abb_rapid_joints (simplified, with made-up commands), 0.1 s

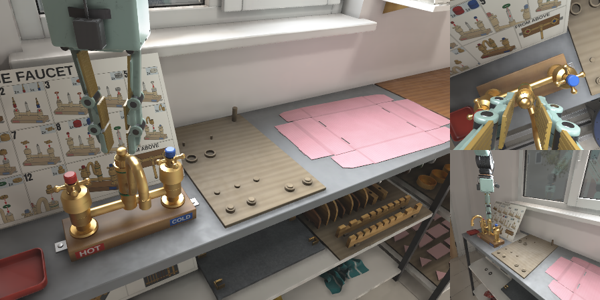R joints -42 44 102 0 34 71, 615 529 992, 0 0 -100, -49 -87 0, 32. Torso joints 231. Camera 109 617 1303, 71 -42 -56, -48 -87 5
MoveAbsJ [-42.1,44.2,101.6,-0.1,34.1,71.3], v10, fine, tool0;
g_MoveTo 32.1;
Set_torso [230.8];

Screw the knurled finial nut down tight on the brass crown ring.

MoveAbsJ [-42.1,41.8,101.1,-0.1,37.2,71.3], v300, fine, tool0;
